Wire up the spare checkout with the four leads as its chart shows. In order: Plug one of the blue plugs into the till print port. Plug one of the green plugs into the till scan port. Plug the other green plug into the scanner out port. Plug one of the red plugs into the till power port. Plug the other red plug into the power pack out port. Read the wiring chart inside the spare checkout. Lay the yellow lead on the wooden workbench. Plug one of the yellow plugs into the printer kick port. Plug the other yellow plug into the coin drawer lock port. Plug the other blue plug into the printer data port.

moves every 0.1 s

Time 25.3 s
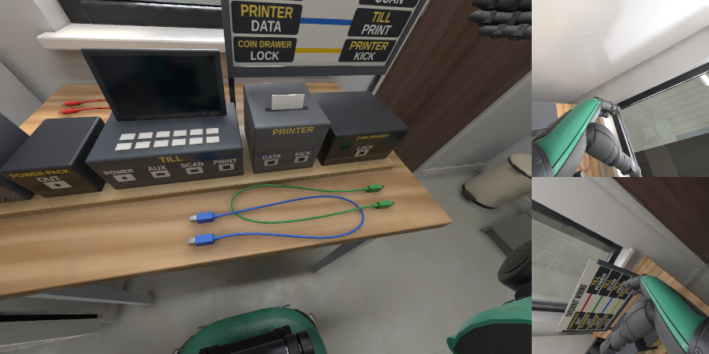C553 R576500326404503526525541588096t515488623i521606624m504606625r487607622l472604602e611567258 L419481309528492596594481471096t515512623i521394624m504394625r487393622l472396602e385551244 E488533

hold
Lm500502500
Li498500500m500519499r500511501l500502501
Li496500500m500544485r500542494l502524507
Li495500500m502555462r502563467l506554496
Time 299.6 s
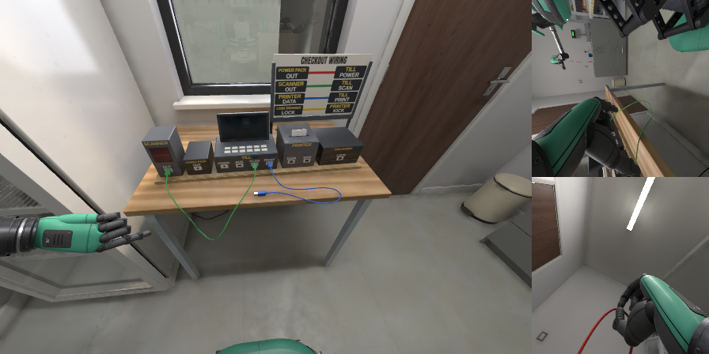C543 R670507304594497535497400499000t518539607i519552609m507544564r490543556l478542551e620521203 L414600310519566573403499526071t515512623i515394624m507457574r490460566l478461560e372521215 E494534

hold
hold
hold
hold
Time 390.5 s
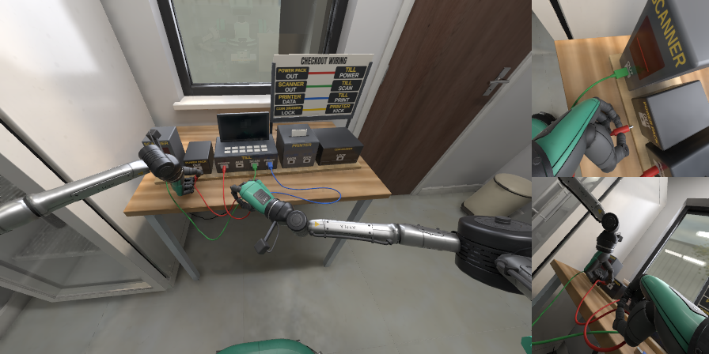C543 R478609342444567549450426544000t517538607i519551609m507545564r490543556l478542551e594570282 L441611367554557562572431502001t517466606i519444608m507455563r490457556l478458551e390555267 E494534

L498501505499499499500
L498501509498499499500
L497501512497499500500
L497501511497499500500
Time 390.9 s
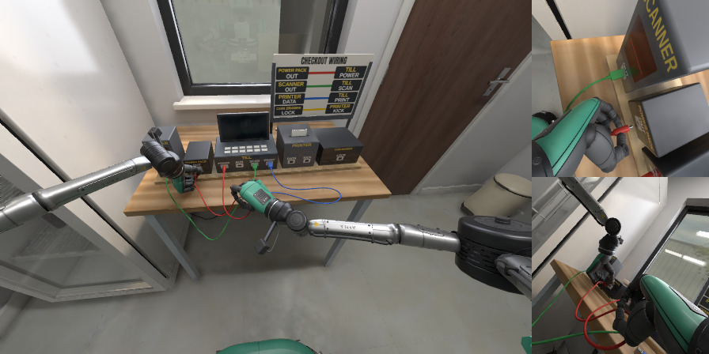C543 R478609342444567549450426544000t517538607i519551609m507545564r490543556l478542551e594570282 L440612371553559561572430505001t517466606i519444608m507455563r490457556l478458551e392556269 E494534

L497500507
L499499503
hold
hold
hold
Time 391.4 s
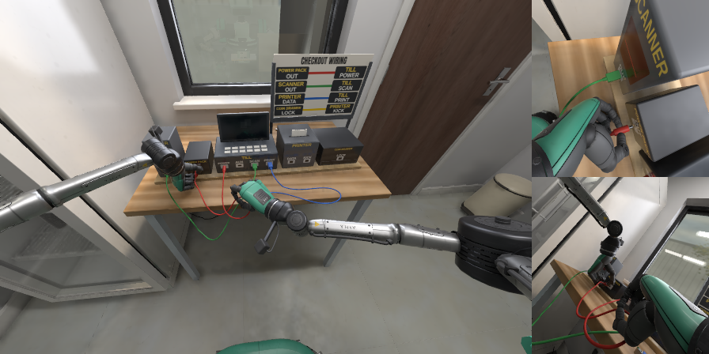C543 R478609342444567549450426544000t517538607i519551609m507545564r490543556l478542551e594570282 L440612372553559561571430506001t517466606i519444608m507455563r490457556l478458551e394555270 E494534

L500500501499500500500
hold
L500500501499500500500
hold
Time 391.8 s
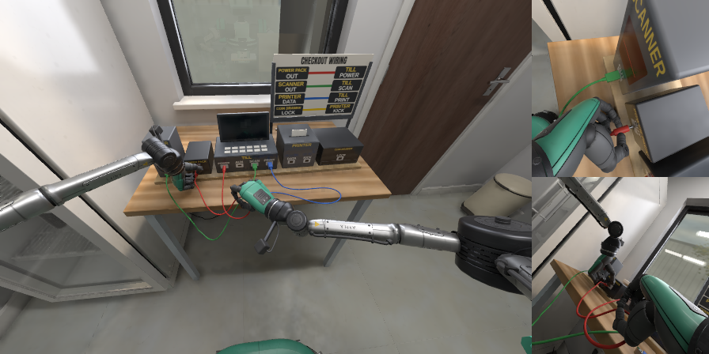C543 R478609342444567549450426544000t517538607i519551609m507545564r490543556l478542551e594570282 L440612373553560560571430507001t517466606i519444608m507455563r490457556l478458551e394555271 E494534

L500500502
L499500503
L499499504
L499499504
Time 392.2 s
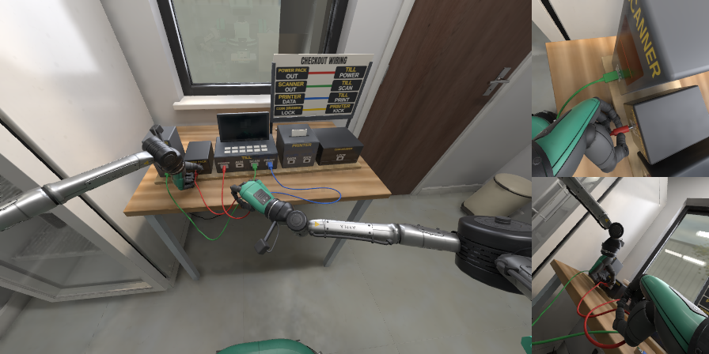C543 R478609342444567549450426544000t517538607i519551609m507545564r490543556l478542551e594570282 L439613374553560560571430507001t517466606i519444608m507455563r490457556l478458551e395555272 E494534

hold
hold
hold
L500500502t502489494i502512493m500501501r500500501l501501501
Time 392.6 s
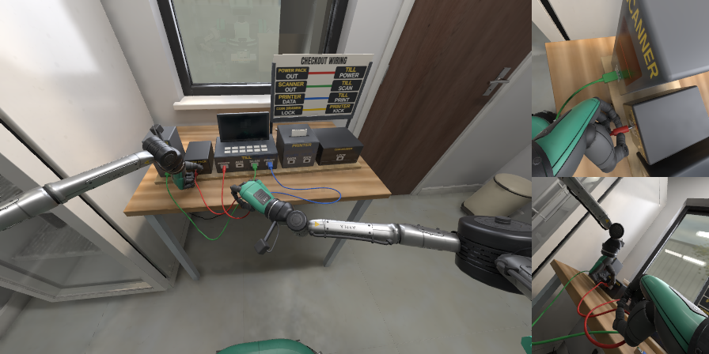C543 R478609342444567549450426544000t517538607i519551609m507545564r490543556l478542551e594570282 L439612374553560560571430507001t517466606i519444608m507455563r490457556l478458551e395555272 E494534

L500500503t503482490i503517488
L500499503t503480489i504519487
Lt504481489r500499499
Lm500499499l500499499
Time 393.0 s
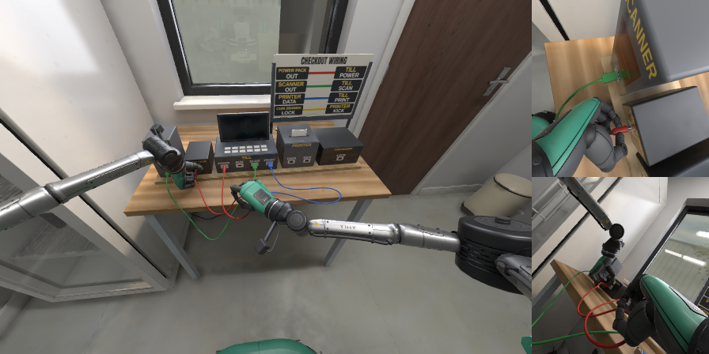C543 R478609342444567549450426544000t517538607i519551609m507545564r490543556l478542551e594570282 L439613374553560560571430507000t516464605i519444608m507456564r490457557l479459552e396556272 E494534

L500499502
hold
L501499503
L501498504
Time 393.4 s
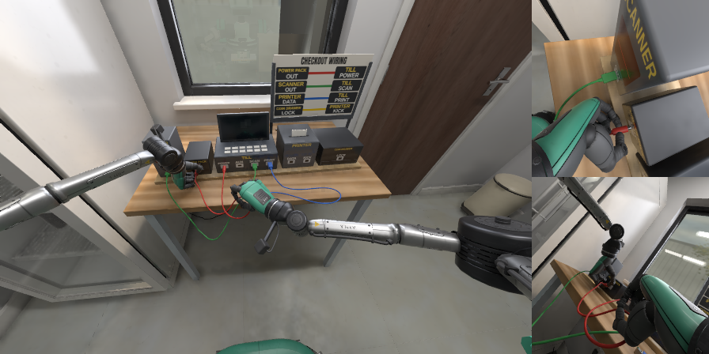C543 R478609342444567549450426544000t517538607i519551609m507545564r490543556l478542551e594570282 L439613375553560560571430507000t516464605i519444608m507455563r490457556l478458551e396556272 E494534

hold
L501498504
hold
L501498503
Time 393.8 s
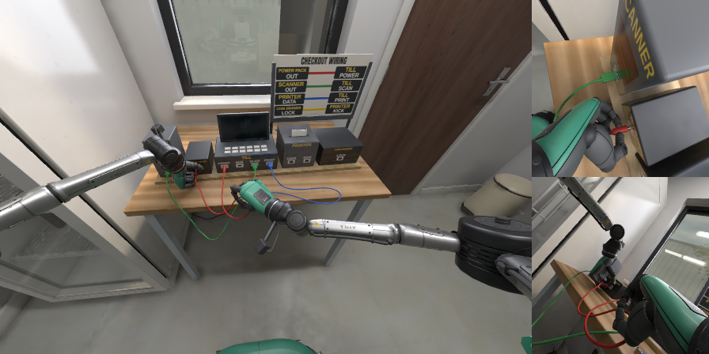C543 R478609342444567549450426544000t517538607i519551609m507545564r490543556l478542551e594570282 L440613375553560560571430507000t516464605i519444608m507455563r490457556l478458551e396556273 E494534

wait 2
L501498504
L501498505
hold
L501497505
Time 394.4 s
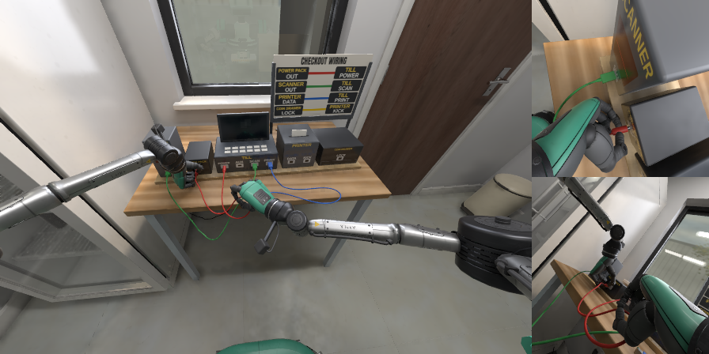C543 R478609342444567549450426544000t517538607i519551609m507545564r490543556l478542551e594570282 L439613375553560560571430507000t516464605i519444608m507455563r490457556l478458551e396556273 E494534

hold
hold
L501498505
L501497506
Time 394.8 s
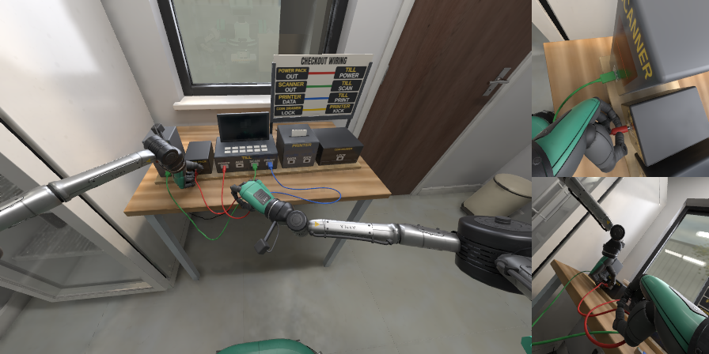C543 R478609342444567549450426544000t517538607i519551609m507545564r490543556l478542551e594570282 L439613376553560560571430507000t515464605i519444608m507455563r490457556l478458551e396556273 E494534

hold
L501497506
hold
hold
L501497507
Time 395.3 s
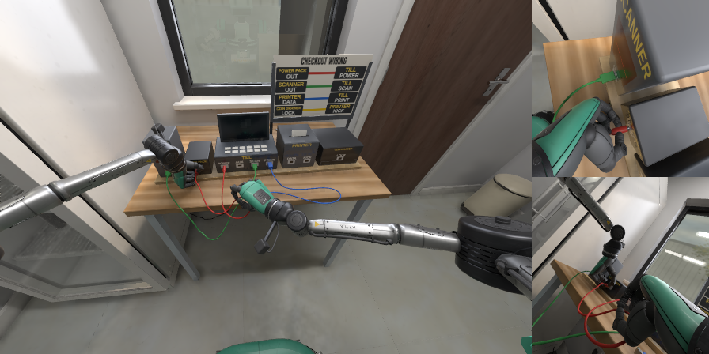C543 R478609342444567549450426544000t517538607i519551609m507545564r490543556l478542551e594570282 L439613376553560560571430507000t515464605i519444608m507455563r490457556l478458551e397556273 E494534

L501497508
L501497508
hold
hold
L502497507499499500500
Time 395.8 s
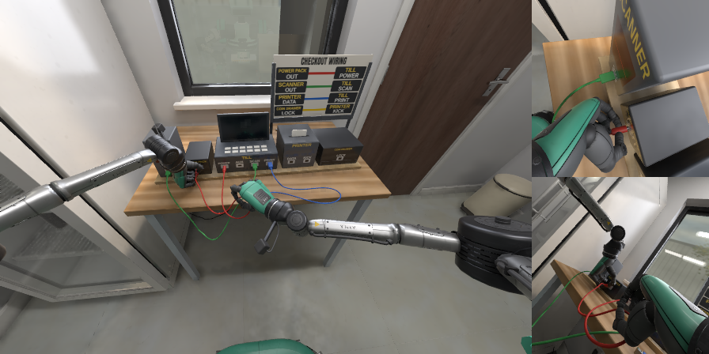C543 R478609342444567549450426544000t517538607i519551609m507545564r490543556l478542551e594570282 L440613376553560560571430507000t515463604i519444608m507455563r490457556l478458551e397556274 E494534

L502496507498498500500
L503495507498497499500
L503495507498498499500
L503496505498499500500
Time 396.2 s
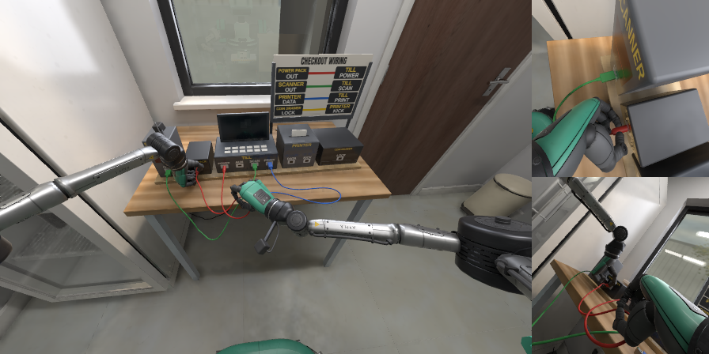C543 R478609342444567549450426544000t517538607i519551609m507545564r490543556l478542551e594570282 L440612376551562560570430512000t516463605i519444608m507455563r490457556l478458551e398555275 E494534

L502496504
hold
hold
L502497502t504485492i504518489
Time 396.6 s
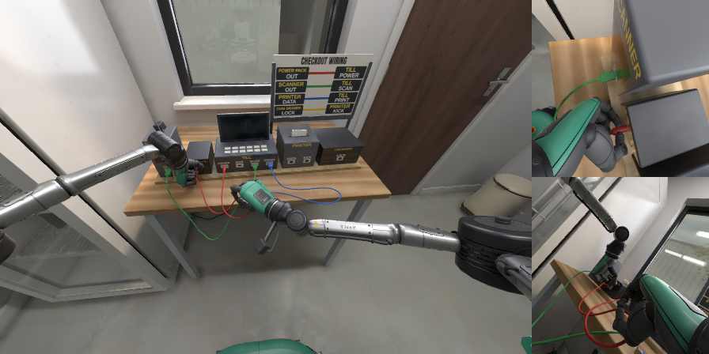C543 R478609342444567549450426544000t517538607i519551609m507545564r490543556l478542551e594570282 L440612376550563559571431514000t516463605i519444608m507455563r490457556l478458551e399555275 E494534

L502498500t503486493i503516490
L502498498t503487494i503515491
L502499497t503488494e497496499
Li503514492
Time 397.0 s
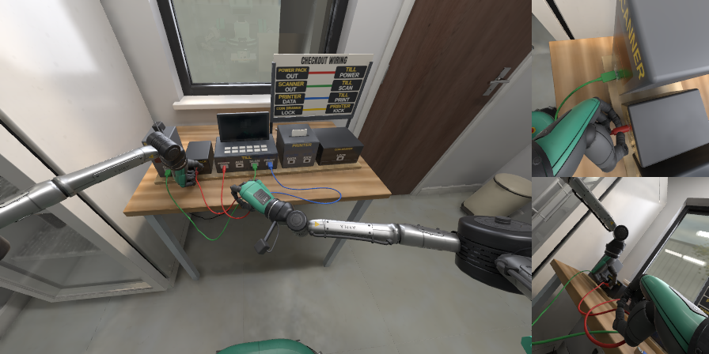C543 R478609342444567549450426544000t517538607i519551609m507545564r490543556l478542551e594570282 L440612375550563559571430513000t517464605i519444608m507455563r490457556l478458551e398555274 E494534

Lt502488494
Lt502489494i503513492
Lt502489495
Li503513493
Lt501491496i502511494m500500501r500500501l500501501
R500501499 L501498498t501498499i501501497m500501505r500500503l501502503
R500502499500501500500 Lt500505499i499491499m500502510r500504506l501502506
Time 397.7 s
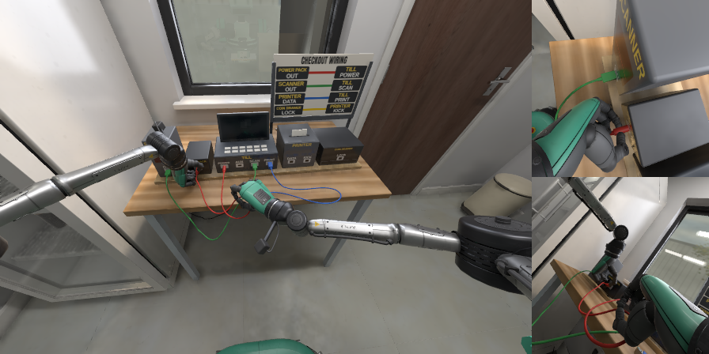C543 R478609342444567549450426544000t517538607i519551609m507545564r490543556l478542551e594570282 L440612375551563559571430513001t517465606i518443609m507455564r490457557l478459552e398554274 E494534

R499502499 Lt500510501i499487499r500504506l501502507
R499502498499501499500 L499497497t499511502i498487500r500502507
R499502499499501499500 L497496495t500507502i499494500m500500503r500499505
R499502499e498497503 L493489489t500502500r500500504l500500501
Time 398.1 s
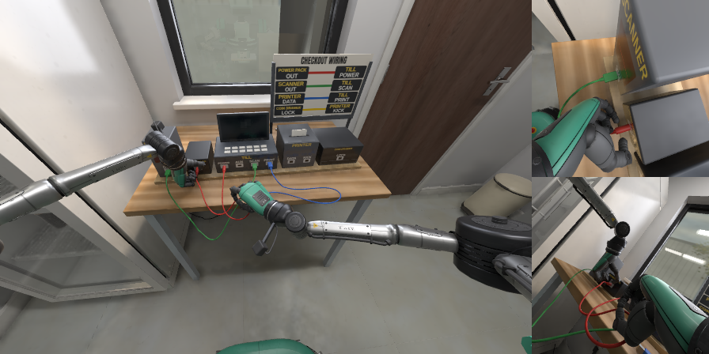C543 R478610342445568549450427546000t517538607i519551609m507545564r490543556l478542551e593570282 L439611374551563559571430513017t517476607i517429608m507457573r490460565l479461559e397554274 E494534

R499502499500501500500 L487478479t500500499i500501500r500500501
R499502499500502499500 L483468469
R499502498 L482466461
R499501499 L485468457499499498500
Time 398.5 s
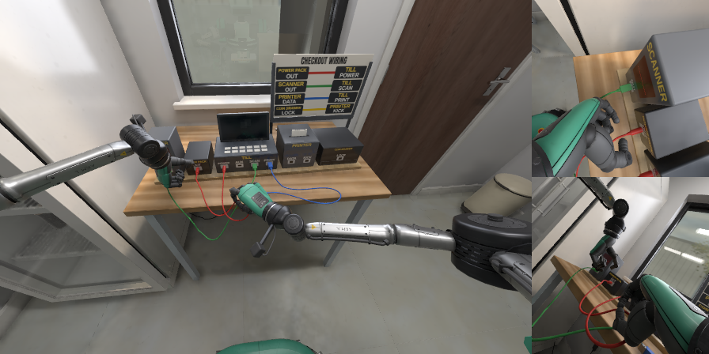C543 R477611341447569550450427547000t517538607i519551609m507545564r490543556l478542551e593570283 L434601364550562560571430513017t517476606i517430608m507457574r490460566l479461559e387549265 E494534

R499502499499501500500 L489471455498496496500
R499502499 L496475461496492493500
R499502499 L502482470494489490500
R499502499500501499500 L505486478493487487500
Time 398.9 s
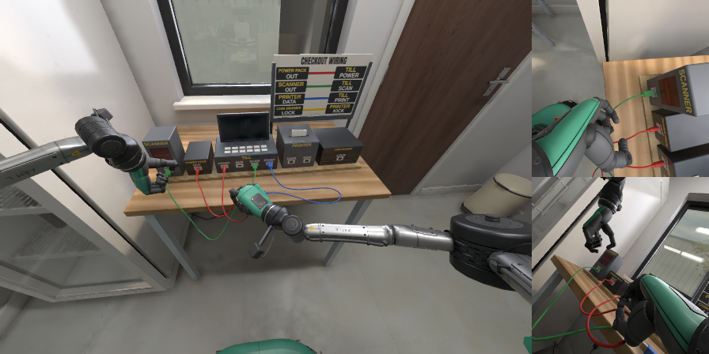C543 R477612341447569550450428548000t517538607i519551609m507545564r490543556l478542551e592570283 L431591349550561562563426522017t517476606i517430608m507457574r490460566l479461559e379545254 E494534

R499503499 L506489481493486487500
R499503499499502499500 L506489482493486487500
R499503499 L507489482493487487500
R499503498 L507489482494487487500
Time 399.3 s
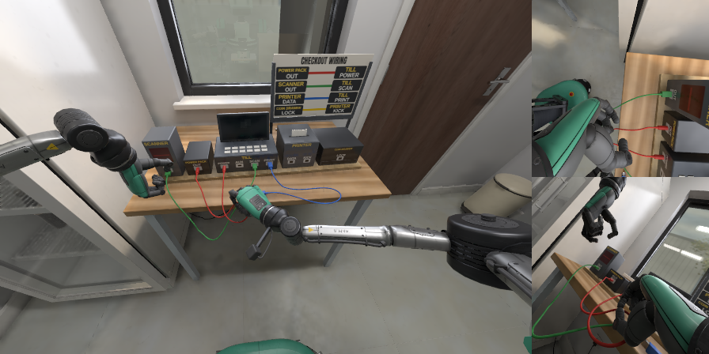C543 R477613341449570550451429550000t517538607i519551609m507545564r490543556l478542551e591571283 L433586341548558566543419540017t517476606i517430608m507457574r490460566l479461559e377544250 E494534

R499504498500501500500 L507490482494486487500
R499504499499502499500 L506492484493486487500
R499503499499502499500 L506494486493486487500
R498503499 L506496487494487487500
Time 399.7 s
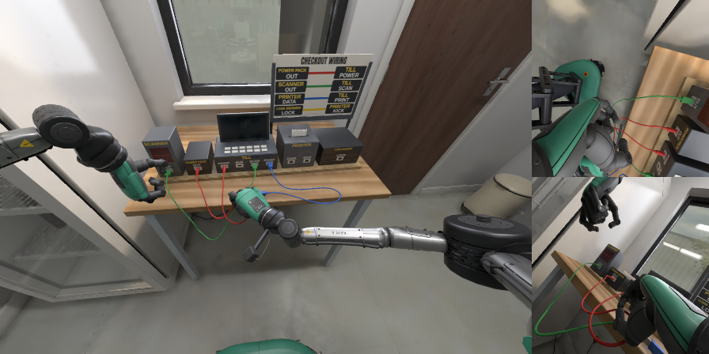C543 R476615340451571551451429551000t517538607i519551609m507545564r490543556l478542551e590571284 L436583335544556570519418554017t517476606i517430608m507457574r490460566l479461559e375543246 E494534

R498504498500501500500 L506497487494487487500
R499503498500502500500 L505497487493486487500
R499503498499502499500 L506497487493486488500
R499503499499502499500 L506498488494486488500
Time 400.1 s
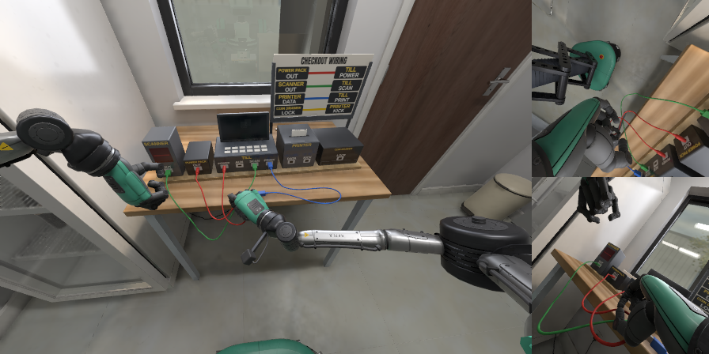C543 R476617340452571551452430553000t517538607i519551609m507545564r490543556l478542551e589572283 L438582330540555573494422562017t517476606i517430608m507457574r490460566l479461559e374542242 E494534

R499503499 L506498488494487487500
R499504499499501499500 L505499489494487487500
R499503499499501499500 L505501491494486487500
R498502499500502499500 L506504492494486487500
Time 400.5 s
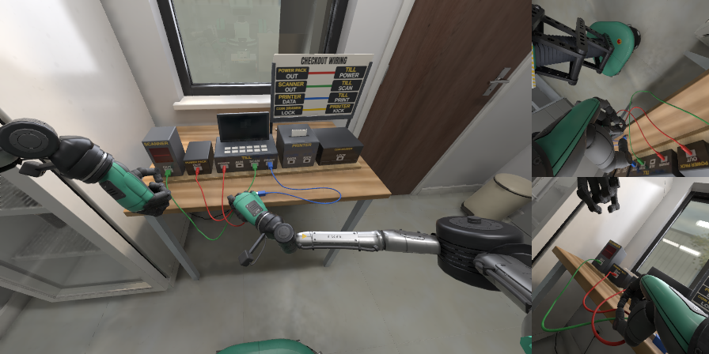C543 R475618339454573551452431554000t517538607i519551609m507545564r490543556l478542551e588573284 L440582326535555576468431565017t517476606i517430608m507457574r490460566l479461559e373542237 E494534

R499503499500502500500 L505505493493486487500
R499503498 L505506493493487487500
R500502499 L505505493494487488500
R499501499500501499500 L506506493494486488500
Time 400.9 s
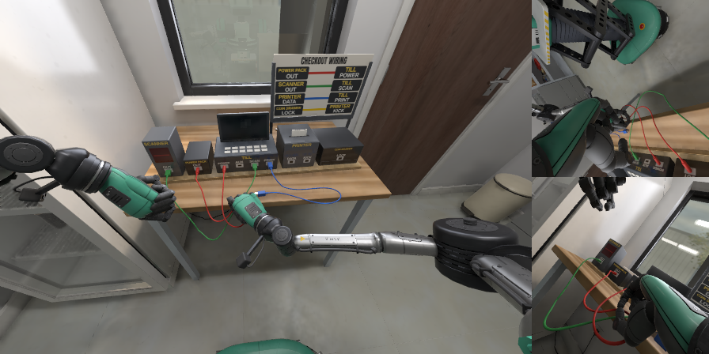C543 R475619339455573552453431555000t517538607i519551609m507545564r490543556l478542551e588574283 L442584323530557577445444562017t517476606i517430608m507457574r490460566l479461559e372541233 E494534

R499502499 L506506494494486487500
R499502499499501499500 L505507495494486487500
L504508496494487487500
R499501500 L504511497494487487500
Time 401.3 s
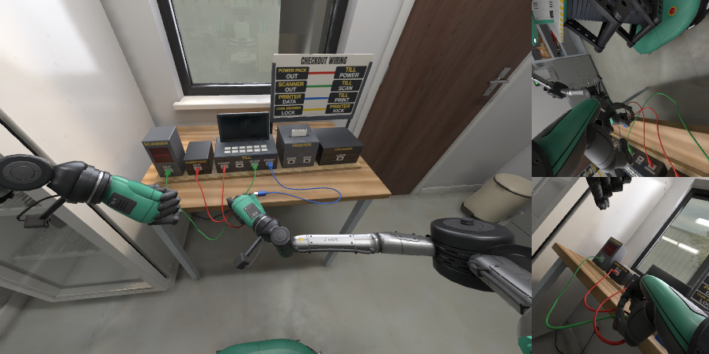C543 R475620339456574552453432556000t517538607i519551609m507545564r490543556l478542551e587574284 L443587321524559577425461553017t517476606i517430608m507457574r490460566l479461559e371541229 E494534

R499502499500501500500 L505513498494486487500
R499502499 L505514498494486488500
R500502499500501500500 L505513499494486488500
R500502499e498498503 L505514499494486487500
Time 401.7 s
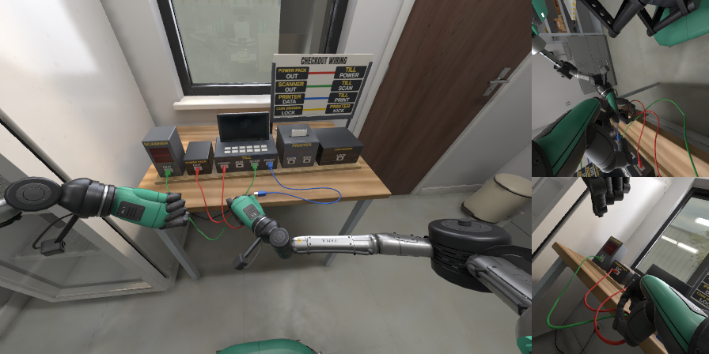C543 R474621339457574552453432557000t517538607i519551609m507545564r490543556l478542551e586575284 L445592320520562576411479540017t517476606i517430608m507457574r490460566l479461559e371541226 E494534

R499502499499501499500e498498503 L504514500494486487500
R499501499e497499502 L504513500494487488500
R499501499 L503511500495489490500
R500501499500501500500 L503507499497492493500
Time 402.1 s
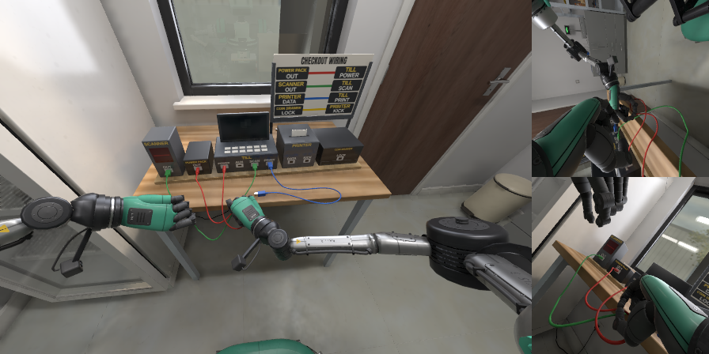C543 R474622338458574552453433558000t517538607i519551609m507545564r490543556l478542551e586574284 L447598320516565574403497524017t517476606i517430608m507457574r490460566l479461559e371542226 E494534

R500501500 L501504499
hold
L500500500500500500500
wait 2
Rt501506497 L500499500
Rt500502498i500500498m499500502r500499502l500500501
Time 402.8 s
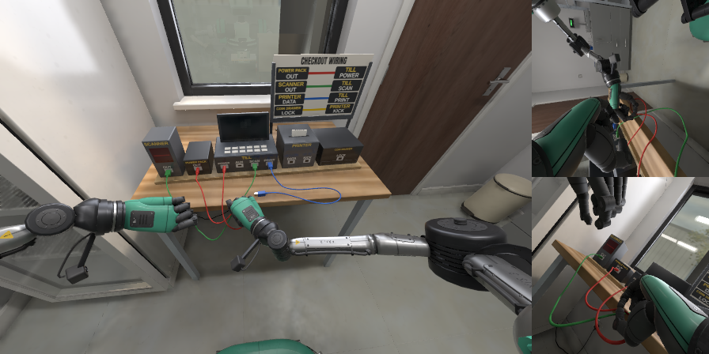C543 R474622338458574552454433558000t517538607i519551609m507545564r490543556l478542551e585575284 L447599320516566574402500521017t517476606i517430608m507457574r490460566l479461559e371542225 E494534

R500500499t500494499i499509499m499498506r501497504l501498505
Rt500489500i498515499m500498509r500499506l501498507
Rt500488500i498515500m500499505r500499504
Rm500500502l500499504
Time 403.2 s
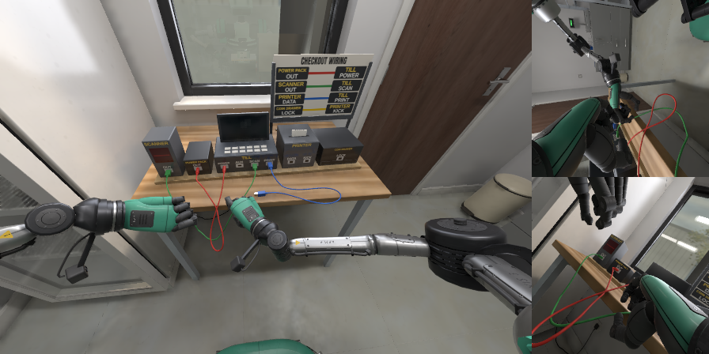C543 R474622338458574552454433558012t517528607i517566607m506543571r490541562l479539558e585575284 L447599320516565574402500521017t517476606i517430608m507457574r490460566l479461559e371542225 E494534

Ri500503500m500500503r500500502l500500502
Rm500500503r500500502
Rr500500502
Rr500500502
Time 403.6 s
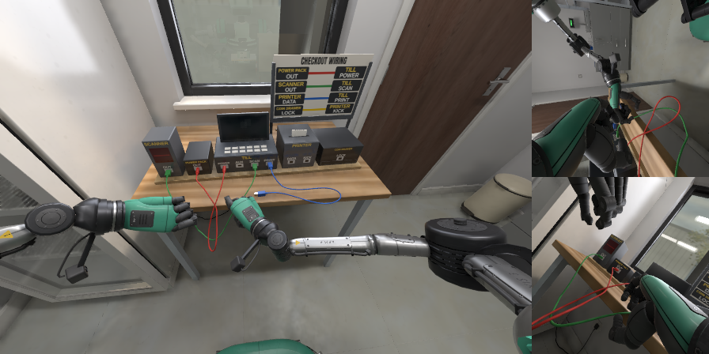C543 R474622338458574552454433558014t517526606i518568607m506543574r490541565l479539560e585575284 L447599320516565574402500521017t517476606i517430608m507457574r490460566l479461559e371542225 E494534

R501499499
R503497496r500499501
R508494492
R518488483
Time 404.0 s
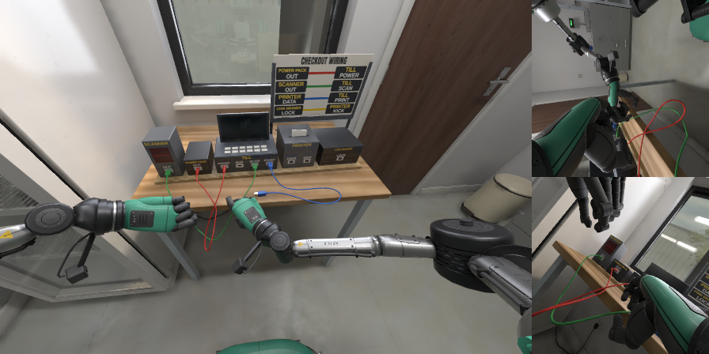C543 R476621336458574552454433558014t517526606i518568607m506543574r490540566l479539560e587574284 L447599320516565574402500521017t517476606i517430608m507457574r490460566l479461559e371542225 E494534

R527481475
R530479472e533484486
R527481476
R516489485
